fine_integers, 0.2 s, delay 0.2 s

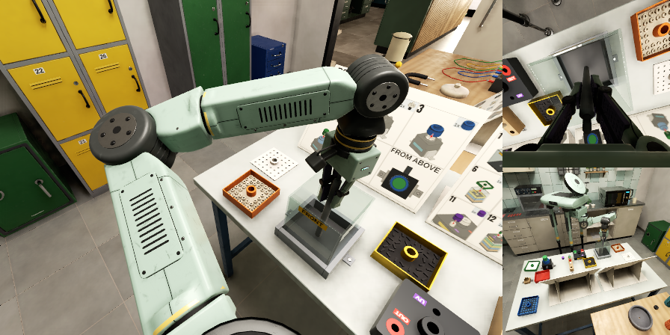R 564 -173 163, 0 0 -100, 92 40 0, 14. Base. Head 0 44. Camera 239 0 556, 73 0 -69, 0 -100 0
56355,-17327,16278,17183,26265,-3,1397,0,0,0,2,7594

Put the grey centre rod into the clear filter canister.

56356,-17339,16286,17189,26255,3,2914,0,-2,0,0,7594
